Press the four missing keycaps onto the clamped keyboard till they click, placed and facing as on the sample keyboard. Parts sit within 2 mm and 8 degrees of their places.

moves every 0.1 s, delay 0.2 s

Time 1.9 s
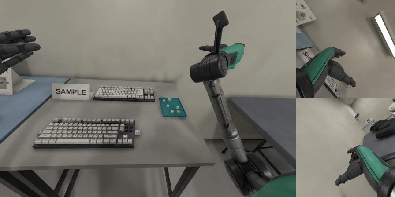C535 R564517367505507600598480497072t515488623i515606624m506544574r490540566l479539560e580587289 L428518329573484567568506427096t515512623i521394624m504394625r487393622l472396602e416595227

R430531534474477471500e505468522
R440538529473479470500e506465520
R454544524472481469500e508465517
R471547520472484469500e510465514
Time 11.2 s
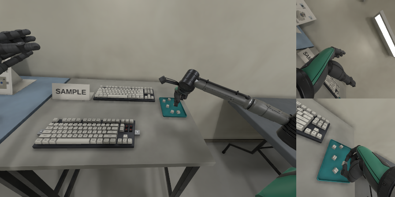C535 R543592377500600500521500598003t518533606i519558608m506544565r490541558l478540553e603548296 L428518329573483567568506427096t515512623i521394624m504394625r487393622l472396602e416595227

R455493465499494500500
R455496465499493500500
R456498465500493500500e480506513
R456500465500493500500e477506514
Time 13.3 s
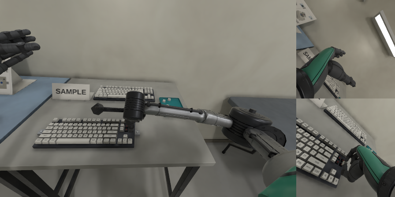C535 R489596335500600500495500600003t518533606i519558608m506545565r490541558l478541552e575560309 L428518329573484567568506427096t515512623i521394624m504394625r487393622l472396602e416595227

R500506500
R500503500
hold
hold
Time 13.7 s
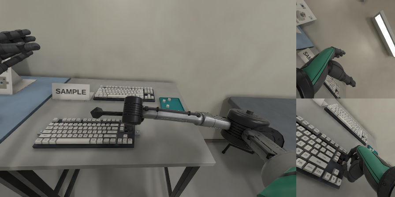C535 R489599335500600500495500600003t518533606i519558608m506545565r490541558l478541552e575561309 L428518329573484567568506427096t515512623i521394624m504394625r487393622l472396602e416595227

hold
R500504500
R500507500
R500510499
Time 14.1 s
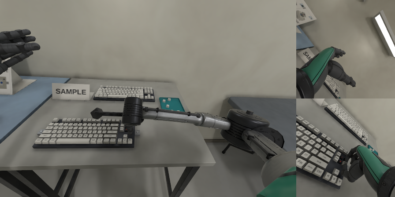C535 R489599335500600501495499600003t518533606i519558608m506545565r490541558l478541552e575562308 L428518329573484567568506427096t515512623i521394624m504394625r487393622l472396602e416595227

R500512500
R500512500
hold
R501502501
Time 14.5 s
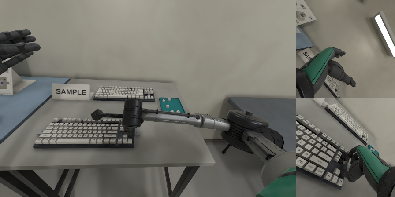C535 R488601335500600501495499600004t518534606i518560608m506545565r490541558l478541552e575562309 L428518329573483567568506427096t515512623i521394624m504394625r487393622l472396602e416595227

R501496501
R500495501
R500496500
hold
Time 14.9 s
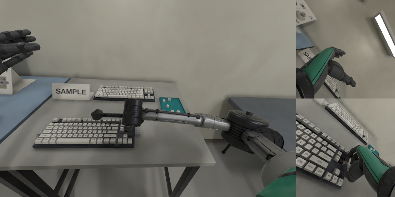C535 R489600335500600500495500600004t518533607i519559608m506545565r490541558l478541552e575562308 L428518329573484567568506427096t515512623i521394624m504394625r487393622l472396602e416595227

hold
R503491502503498501500t500503498i500497498r500501500
R507482507506495502500t500501500i500499500
R519475520512491503500t500498501i500503501m500500501r500500501l500500501
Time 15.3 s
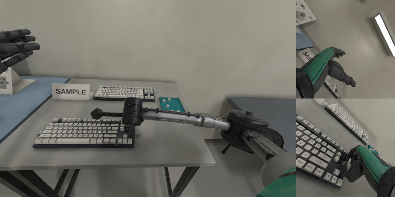C535 R489599335500600501495499600003t518533606i519559608m506545565r490541558l478541552e575562308 L428518329573484567568506427096t515512623i521394624m504394625r487393622l472396602e416595227

R530476533515487503500t500494501i499507501m500498504r500499504l500499504e548478483
R538482541516484502500t500496500m500499507r500499505l500499503e556475475
R539488544515482501500m500500506l500500503e553476470
R539495545512481499500m500501505r500500503l500500503e545478469
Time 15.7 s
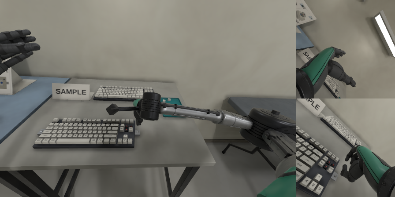C535 R497590346495598518481482596006t518531606i518562608m506543568r490541560l478540555e587557305 L428518329573483567568506427096t515512623i521394624m504394625r487393622l472396602e416595227

R539497546509480497500m500500502l501500502
R537500543506481496500m500500502r500500502l501500502
R533502539503482496500r500500502
R528502534502484496500
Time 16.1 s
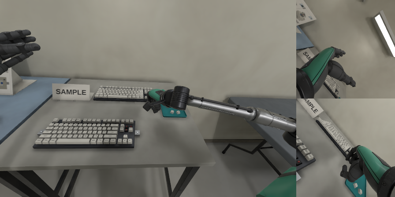C535 R513588365492595531455468584008t518530606i518564608m506543573r490541564l478540558e605548294 L428518329573483567568506427096t515512623i521394624m504394625r487393622l472396602e416595227

R525502530501486496500r500499501l500499501
R522503527499488496500
R520503525498488496500
R518503524497488495500
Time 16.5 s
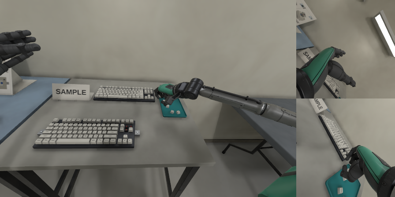C535 R524588378491594532437470571008t518530606i518564608m506543574r490540566l478539559e608544290 L428518329573484567568506427096t515512623i521394624m504394625r487393622l472396602e416595227

R518504523496489495500
R517504522495490495500
R517505521494490495500
R515505520494491496500
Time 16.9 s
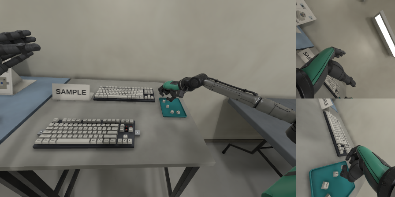C535 R532590388493596525424478562008t518530606i518564608m506543574r490540566l478539559e605545294 L428518329573484567568506427096t515512623i521394624m504394625r487393622l472396602e416595227

R513505518493492496500
R511505516493493496500
R510505515493493496500
R510507513493494496500
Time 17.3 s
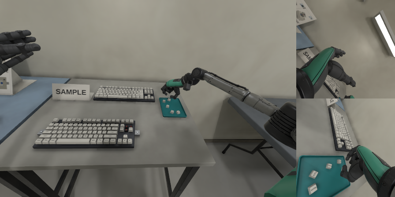C535 R538593395496599515416488553008t518530606i518564608m506543574r490540566l478539559e597548300 L428518329573484567568506427096t515512623i521394624m504394625r487393622l472396602e416595227

R509507512494494497500
R507508510494495497500
R504508507495496497500
R502506503496498498500
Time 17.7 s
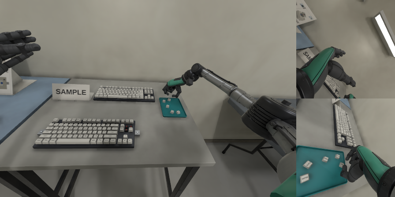C535 R542596400499600505411496546008t518530606i518564608m506543574r490540566l478539559e586549307 L428518329573484567568506427096t515512623i521394624m504394625r487393622l472396602e416595227

R501504501497499499500
hold
hold
hold
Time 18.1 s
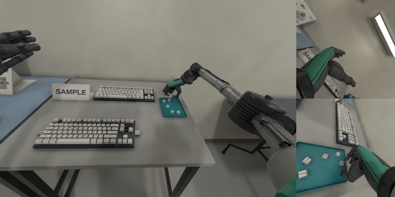C535 R543599401500600499410501543008t518530606i518564608m506543574r490540566l478539559e577548311 L428518329573484567568506427096t515512623i521394624m504394625r487393622l472396602e416595227

hold
R497505500
R495510500500499500500
R495512500
R498509500
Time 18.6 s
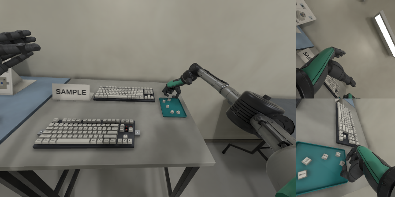C535 R542600401501600499410501543008t518530606i518564608m506543574r490540566l478539559e576548312 L428518329573484567568506427096t515512623i521394624m504394625r487393622l472396602e416595227

R500506500
R500503500
hold
hold
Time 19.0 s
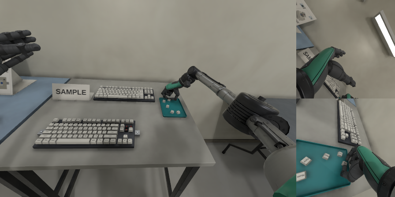C535 R541603401501600499410501543008t518530606i518564608m506543574r490540566l478539559e575550312 L428518329573484567568506427096t515512623i521394624m504394625r487393622l472396602e416595227

hold
Rt500505500i501495500
hold
Ri501495500
Ri500495500
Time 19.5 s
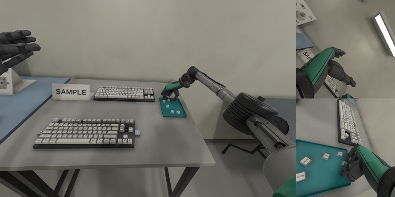C535 R541604401501600499410501543005t518533606i518561608m506543574r490540566l478539559e574550312 L428518329573484567568506427096t515512623i521394624m504394625r487393622l472396602e416595227

Rt500499499i500498498
Rt500501498i500496497m500500497r500500497l501500498
Rt500502498
Rt500504498m500500497r500500497l501501497
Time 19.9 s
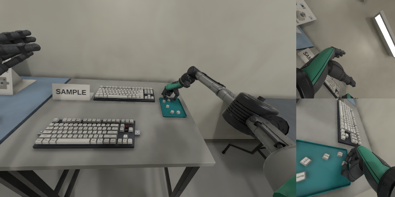C535 R541604401501600499410501543003t518533606i518558608m506544574r490540566l478539559e575550312 L428518329573484567568506427096t515512623i521394624m504394625r487393622l472396602e416595227

Ri501496499m500500497r500500497
Rm500500497r500500497l500500498
Rm500500497r500500497l500500498
R500498499
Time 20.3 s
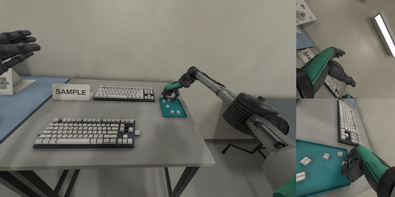C535 R541604401501600499410501543003t518533606i518559608m507544570r490540562l479540556e574550312 L428518329573484567568506427096t515512623i521394624m504394625r487393622l472396602e416595227

R500494499500501500500m500500497r500501498l500501498
R498488496500503500500
R494482493501505500500e523493493
R490482488500506500500m500501499r500501499l500501499
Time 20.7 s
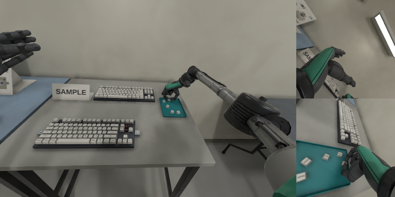C535 R541602401501600499410501544003t518533606i519559608m507544566r490540559l478540553e575550312 L428518329573484567568506427096t515512623i521394624m504394625r487393622l472396602e416595227

R487483484500506500500
R485486482500506500500
R484488480500507500500r500501499
R482490478500508500500
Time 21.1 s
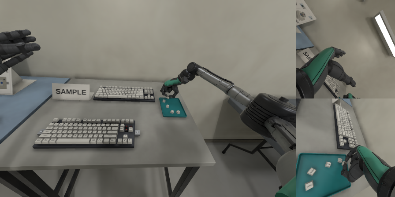C535 R537595396501600500414501551003t518534606i519559609m507545565r490541558l478542552e585547308 L428518329573483567568506427096t515512623i521394624m504394625r487393622l472396602e416595227

R480491476500509500500
R478493474500509500500
R477493472500511501500
R475494471500512501500
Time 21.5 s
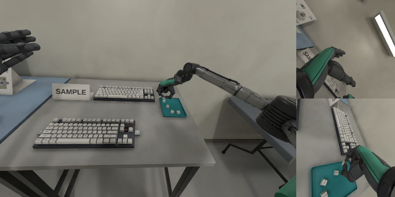C535 R529591387502600500420501561003t518534606i519559609m507545565r490542557l478542552e593545304 L428518329573483567568506427096t515512623i521394624m504394625r487393622l472396602e416595227

R474495470500513500500
R473496468499514500500e504494498
R473497468500515500500
R472498467500516500500
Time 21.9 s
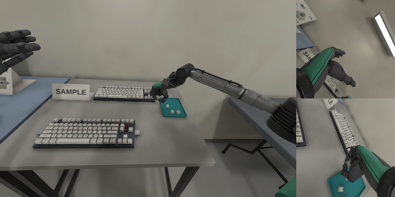C535 R519589375501600500432501573003t518534606i519559609m507545565r490542557l478542552e597544301 L428518329573483567568506427096t515512623i521394624m504394625r487393622l472396602e416595227

R471499466500517500500
R469500465500518500500
R468502463500519500500
R466504461500519500500
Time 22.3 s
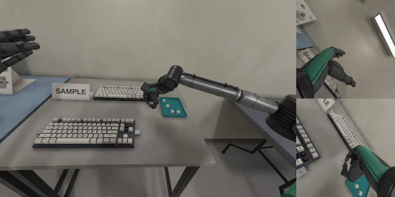C535 R507588361501600500450500587003t518534606i519559609m507545565r490542557l478542552e596543302 L428518329573483567568506427096t515512623i521394624m504394625r487393622l472396602e416595227

R465506459500520500500
R466509460500520500500e459507519
R469512464500518500500
R476513473500514500500
